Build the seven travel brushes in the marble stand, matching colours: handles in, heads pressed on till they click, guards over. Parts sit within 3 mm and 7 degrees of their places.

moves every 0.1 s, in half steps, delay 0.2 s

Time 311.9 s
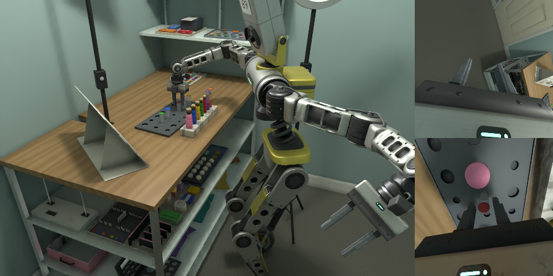C530 R459692678500600500592500461035e528616689 L565632374429570490450459576050e608608450

hold
R500500500500500500464
hold
hold
hold
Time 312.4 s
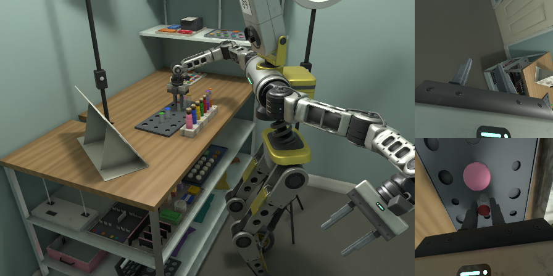C530 R459692678500600500592500461021e527616688 L565632374429570490450459576050e608608450

R500496500
R500486500
R502472498
R512454494
R523442487
R544438477
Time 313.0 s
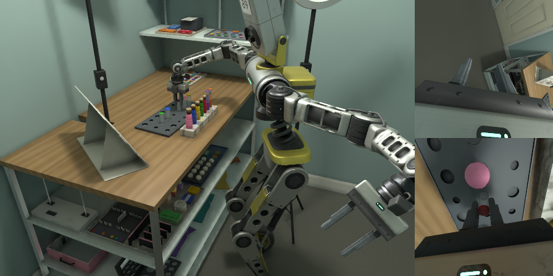C530 R460688678500600500592500461021e530615689 L565632374429570490450459576050e608608450

R560438470
R567438468
R567440466
R567440464
R567440466
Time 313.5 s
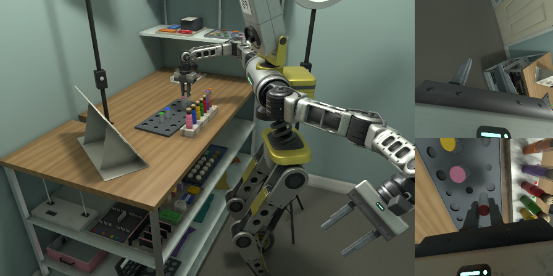C530 R474671671499600500592501462021e545613693 L565632374429570490450459576050e608608450

R565442467
R560446468e533510497
R549460472e525510497
R537478480e519508498
R521500488
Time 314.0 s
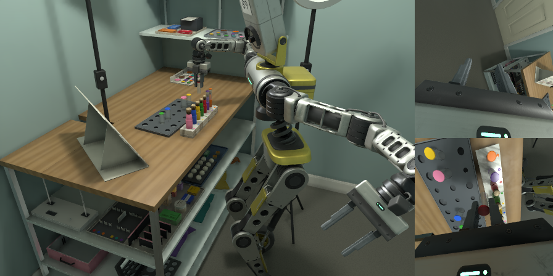C530 R491655662499600501592501461021e556615693 L566632374429570490450459576050e608608450

R510514494
R504514499
hold
R500500500
hold
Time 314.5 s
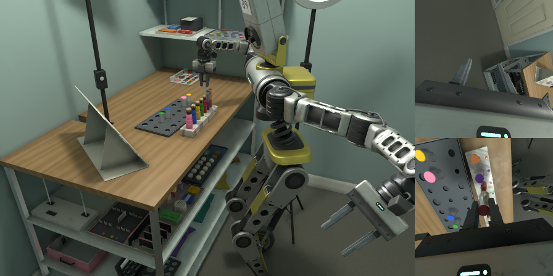C530 R496656660500600500592500462021e558615693 L565632374429570490450459576050e608608450

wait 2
R498512500
R498526500
R500536500
R500544500
R500546500
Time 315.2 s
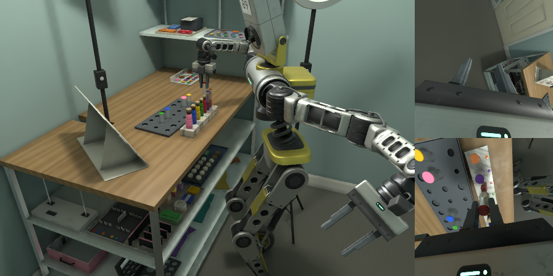C530 R495659660500600500592500461021e559615693 L565632374429570490450459576050e608608450

R500544500
R500538500
R500530500
R500516500
hold
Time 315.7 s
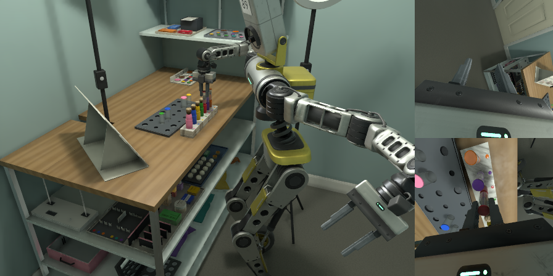C530 R495671660500600500592500462021e559615693 L565632374429570490450459576050e608608450

hold
R500500500500500500512
hold
hold
hold
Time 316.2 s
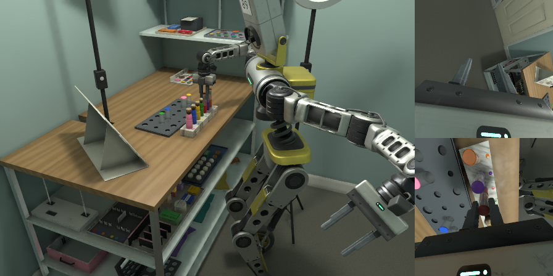C530 R495672660500600500592500462033e559615693 L565632374429570490450459576050e608608450

R500498500
R500486500
R500470500
R497448497
R489432495
R474442490
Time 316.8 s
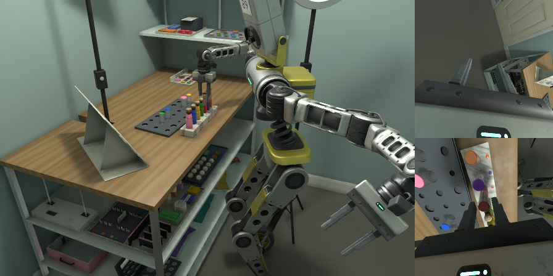C530 R495666660500600500592500461033e559615693 L565632374429570490450459576050e608608450

R454464486500500500505
R435494479
R422520474
R416536471
R414542471
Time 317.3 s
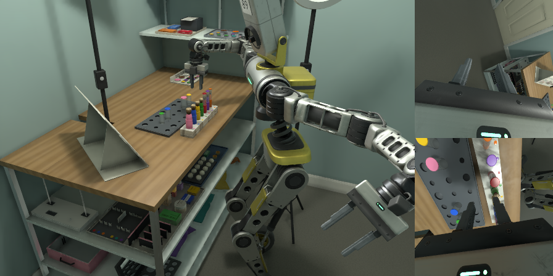C530 R481659655500600500592500462038e542612692 L565632374429570490450459576050e608608450

R414542473e415492475 Le500500502
R414542473
R414540473
R416544473
R420540474
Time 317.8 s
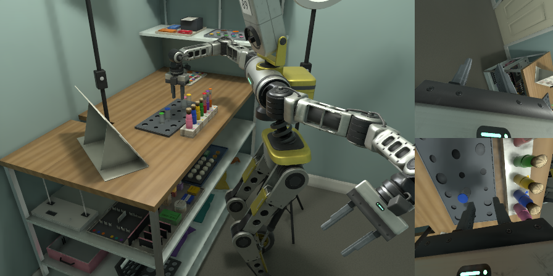C530 R457670647501600500592499461038e519612685 L565632374429570490450459576050e608608450

R428536476
R446528484
R465518490
R482508496
hold
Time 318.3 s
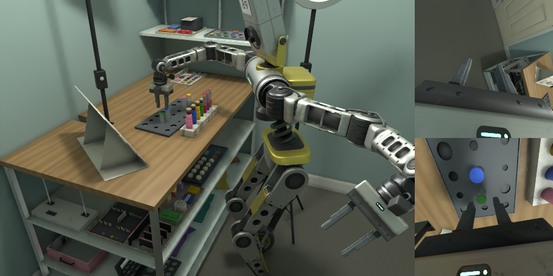C530 R441679641500600500592500461038e504615675 L565632374429570490450459576050e608608450

hold
hold
R500512500
R500526500
R500542500
R500552500
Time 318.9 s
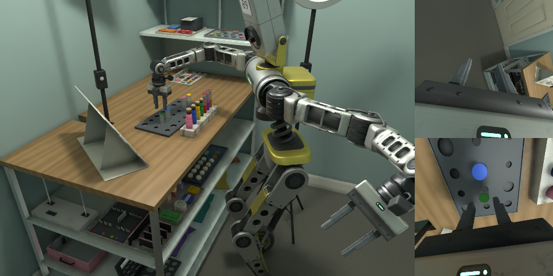C530 R440681641500600500592500461038e503616674 L565632374429570490450459576050e608608450

R500546500
R502532500
R502516500
hold
hold
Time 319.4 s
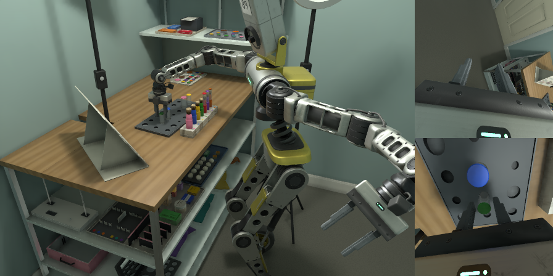C530 R440692641500600500592500462038e503619673 L565632374429570490450459576050e608608450

R500500500500500500462
hold
hold
hold
R500498500
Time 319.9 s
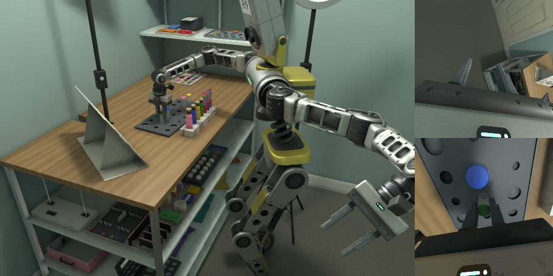C530 R440692641500600500592500462023e503619673 L565632374429570490450459576050e608608450

R500484500
R502466500
R520450502
R541440507
R563438512e551472540
R581442514e564474543 Le500498500
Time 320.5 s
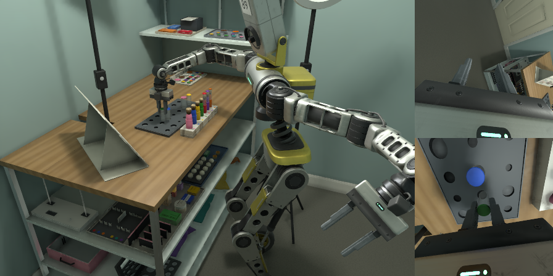C530 R445682642499600500592501462023e507616677 L565632374429570490450459576050e608608450

R589444516
R591442516
R591440514
R589442514
R589444516
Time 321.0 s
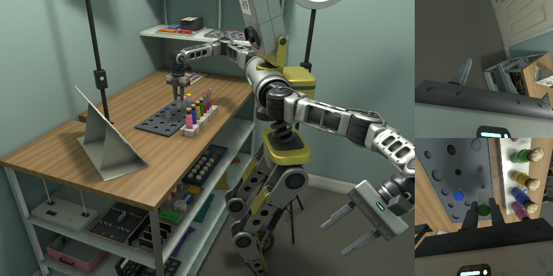C530 R468665646499600500592501462023e527611688 L565632374429570490450459576050e608608450

R587446515
R573456512
R557472511
R536496506
R516514502
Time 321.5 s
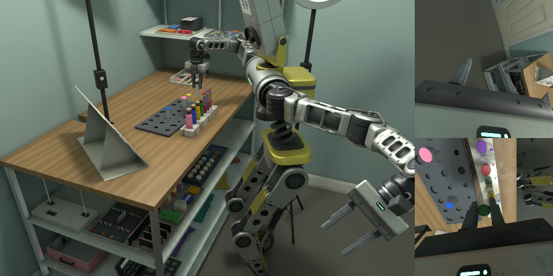C530 R489653650499600500592501462023e545613693 L565632374429570490450459576050e608608450

R504516501
hold
R500500500
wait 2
R500500500
R500508500
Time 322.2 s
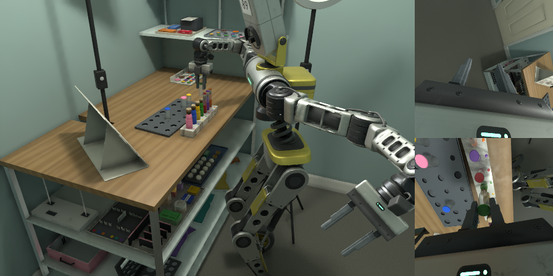C530 R491655650500600500592500462023e548613693 L565632374429570490450459576050e608608450

R500520500
R500532500
R500540500
R500544500
R502546500
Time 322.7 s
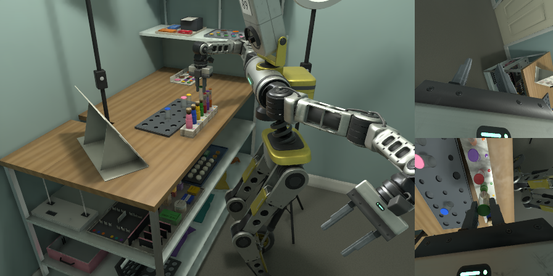C530 R491661650500600500592500462023e549614693 L565632374429570490450459576050e608608450

R500544500
R500536500
R500522500
R500510500
hold
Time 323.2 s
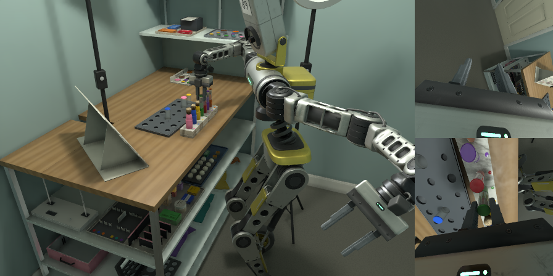C530 R491672650500600500592500462023e549614693 L565632374429570490450459576050e608608450

hold
R500502500500500500512
hold
hold
hold
R500496500
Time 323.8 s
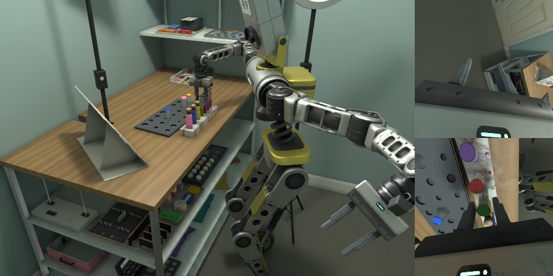C530 R491672650500600500592500462035e549614693 L565632374429570490450459576050e608608450

R500486500
R500470500
R499448504
R495434511
R490444525
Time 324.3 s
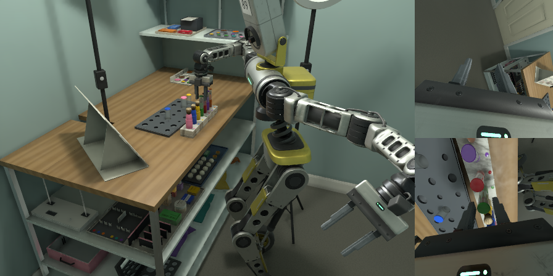C530 R491667650500600500592500462035e550614693 L565632374429570490450459576050e608608450

R485464542500500498506
R478492563
R473518576500500500500
R472536582
R471542584
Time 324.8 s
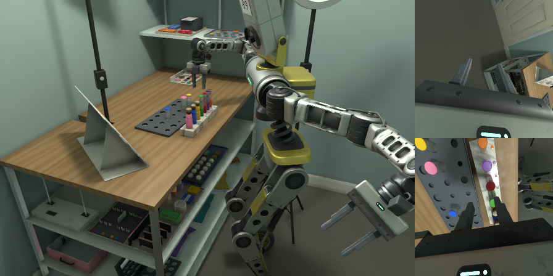C530 R487658661500600500592500462041e551613693 L565632374429570490450459576050e608608450

R471544584
R470544581
R469544583
R470544581
R473540576
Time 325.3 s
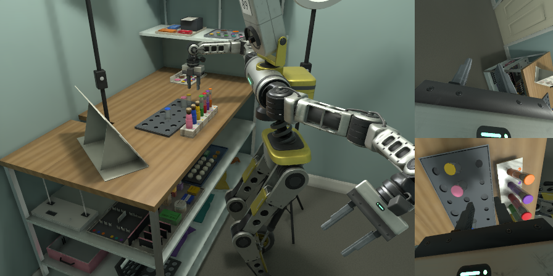C530 R479669684500600500592500462041e550613693 L565632374429570490450459576050e608608450

R474536570
R480528551
R487518532
R494508517
hold
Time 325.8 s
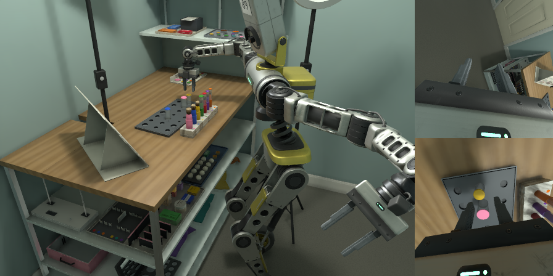C530 R472678702500600500592500462041e543614692 L565632374429570490450459576050e608608450

hold
hold
hold
hold
R498512500
R498526500
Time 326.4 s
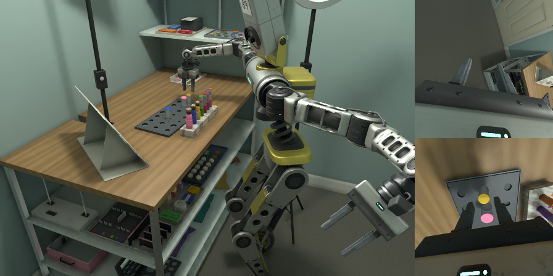C530 R472679703500600500592500462041e543614692 L565632374429570490450459576050e608608450

R500542498
R500550498
R500544500
R500530500
R500516500
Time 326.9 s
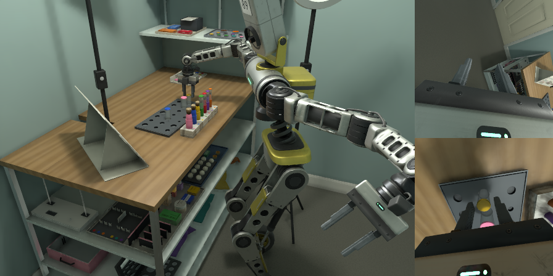C530 R472690703500600500592500462041e541615692 L565632374429570490450459576050e608608450

hold
hold
R500498500500500500460
hold
R500500500
hold
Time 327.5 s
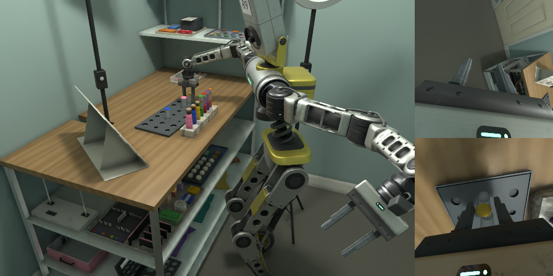C530 R472691703500600500592500462028e540616692 L565632374429570490450459576050e608608450

R500498500
R500486500
R500468500
R501444494
R501424486
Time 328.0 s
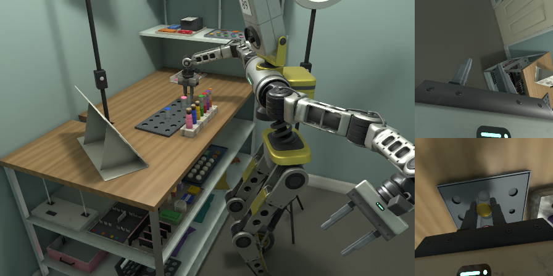C530 R472688703500600500592500462026e541615692 L565632374429570490450459576050e608608450

R507418469
R512422447
R516436430
R519450416
R522460409
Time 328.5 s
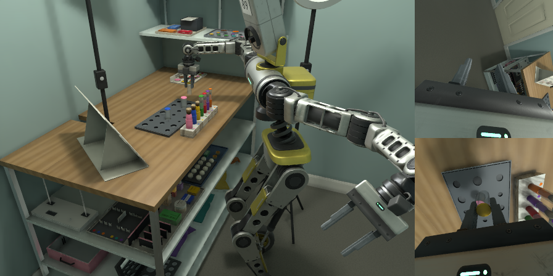C530 R474668692499600501592501462026e547613693 L565632374429570490450459576050e608608450

R521464406
R521466406
R521466406
R521464404
R521464406
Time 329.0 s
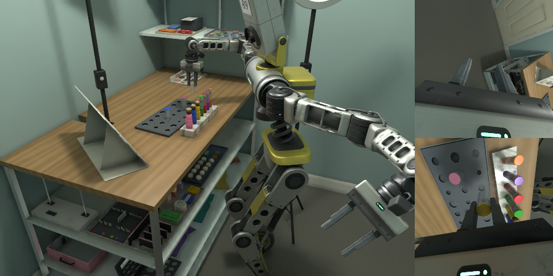C530 R480657667500600501592501462026e547612693 L565632374429570490450459576050e608608450

R520466408
R520470412
R516488428
R512508447
R507522471
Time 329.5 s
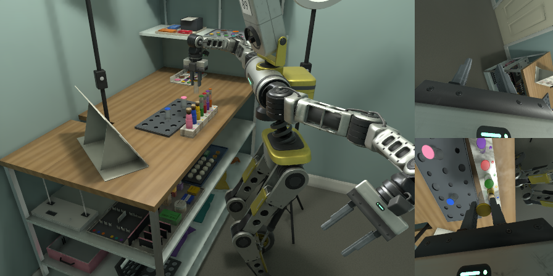C530 R486649643500600501592501462026e537612691 L565632374429570490450459576050e608608450

R501528488
R501520496
hold
R500500500
hold
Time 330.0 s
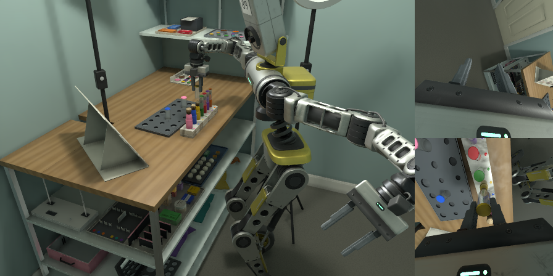C530 R487654639500600500592500462026e535613691 L565632374429570490450459576050e608608450

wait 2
R500512500
R500526500
R500540500
R500546500
R500548500
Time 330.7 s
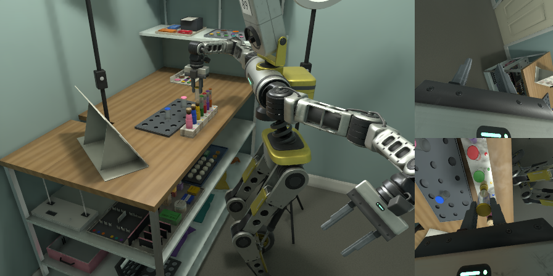C530 R487658639500600500592500462026e536613691 L565632374429570490450459576050e608608450

R500546500
R500538500
R500530500
R500518500
hold
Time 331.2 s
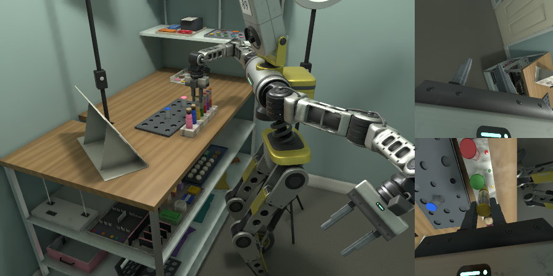C530 R487670639500600500592500462026e537615691 L565632374429570490450459576050e608608450

hold
R500502500500500500512
hold
hold
hold
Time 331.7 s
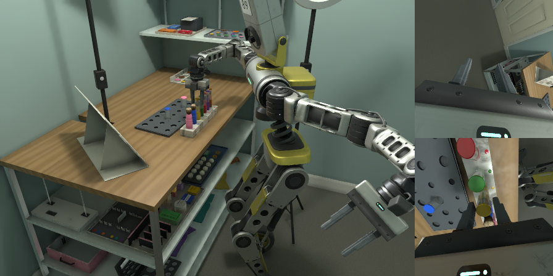C530 R487672639500600500592500462038e537615691 L565632374429570490450459576050e608608450

R500490500
R500476500
R500456500
R498432502
R489428504
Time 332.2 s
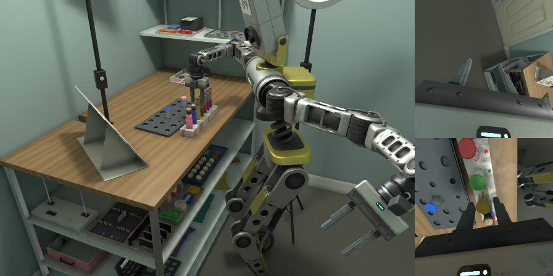C530 R487666639500600500592500462038e537614691 L565632374429570490450459576050e608608450

R474444508
R456474515500500500506
R440510521
R428538527
R424554528
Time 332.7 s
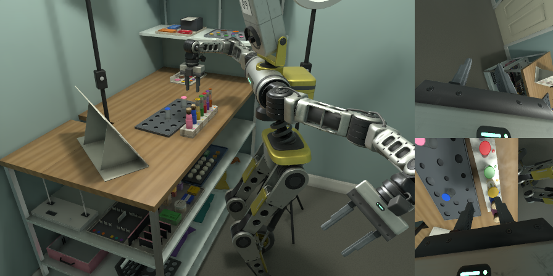C530 R478656642500600500592500462044e531614690 L565632374429570490450459576050e608608450

R422560528500500500500e460512485
R420562527e459512483
R423560526e454514477
R429558525
R440548521
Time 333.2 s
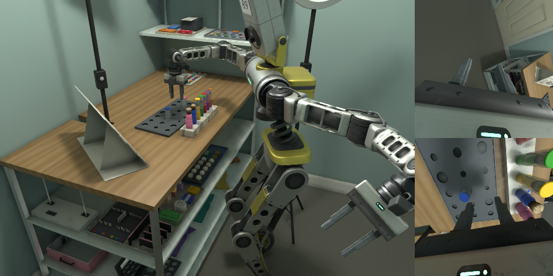C530 R456671650501600500592499461044e519618685 L565632374429570490450459576050e608608450

R458534515
R475518509
R491506504
hold
hold
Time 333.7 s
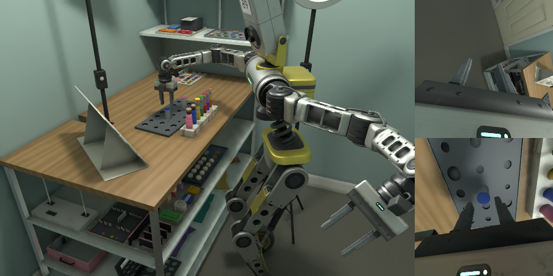C530 R446679653500600500592500461044e513621681 L565632374429570490450459576050e608608450

R500512500
R500526500
R500540500
R500548500
R500542500
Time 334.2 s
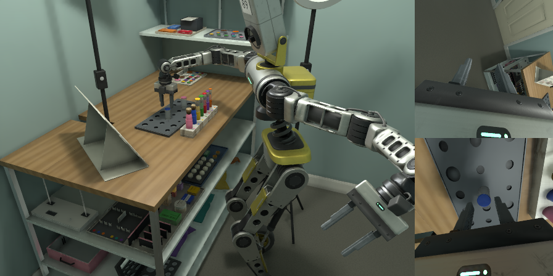C530 R446684653500600500592500461044e513622681 L565632374429570490450459576050e608608450

R502530500
R502516500
hold
hold
R500498500500500500460
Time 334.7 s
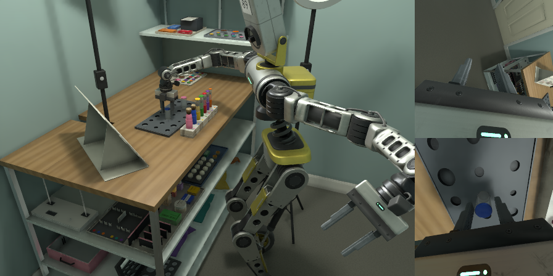C530 R447691653500600500592500461044e513624680 L565632374429570490450459576050e608608450

R500498500500500500460
R498500500500500500467
hold
R500498500
R500484500
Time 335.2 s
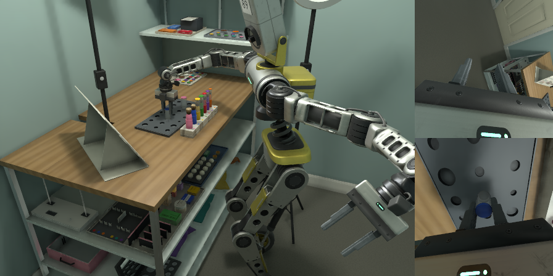C530 R446691653500600500592500461029e512624680 L565632374429570490450459576050e608608450

R500468500
R507444495
R514424491
R529418480
R546424467
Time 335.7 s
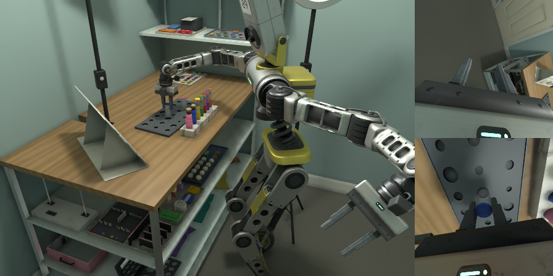C530 R448679652500600500592500462029e514621682 L565632374429570490450459576050e608608450

R559434458
R566444451
R571448448
R573450449
R571450450
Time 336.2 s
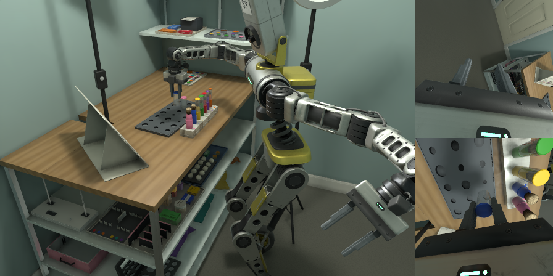C530 R464661641499600500592501462029e520616685 L565632374429570490450459576050e608608450

R566452451
R556464459
R544480469
R527502479e502492500 Le500500502
R513516489
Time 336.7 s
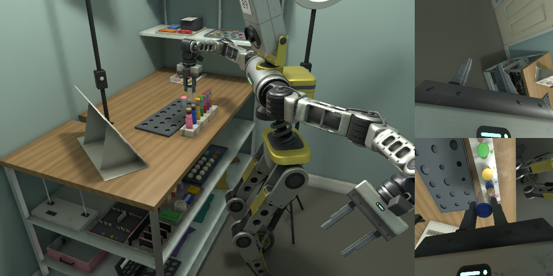C530 R481651629500600500592500462029e522613686 L565632374429570490450459576050e608608450

R505514497
hold
hold
hold
R498514498
R498528498
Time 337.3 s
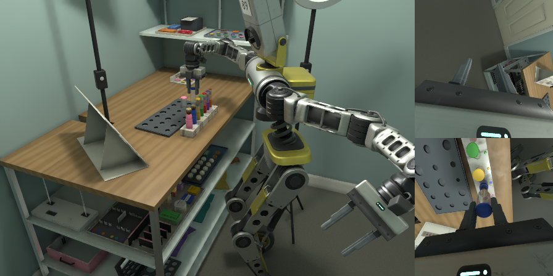C530 R482653628500600500592500462029e522613686 L565632374429570490450459576050e608608450

R500540500
R500546500
R500548500
R500548500
R500542500
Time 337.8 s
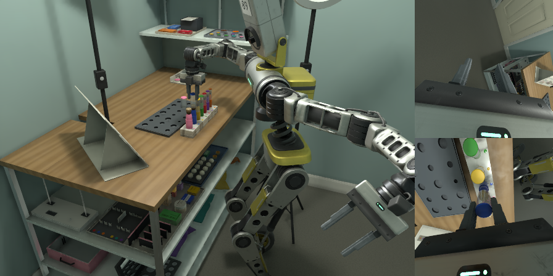C530 R482662628500600500592500462029e523616687 L565632374429570490450459576050e608608450

R500532500
R500518500
hold
hold
R500500500500500500512
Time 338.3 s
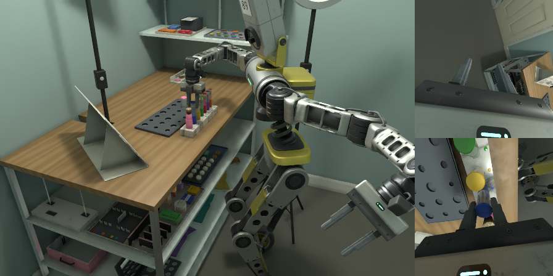C530 R482671628500600500592500462029e524618687 L565632374429570490450459576050e608608450

hold
hold
hold
R500492500
R500476500
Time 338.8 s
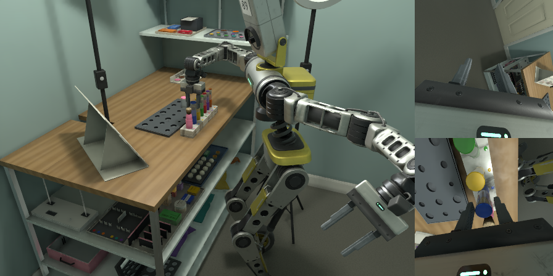C530 R482671628500600500592500462041e524618687 L565632374429570490450459576050e608608450

R499458506
R494444517
R490452537500500500507
R484478562
R479502583
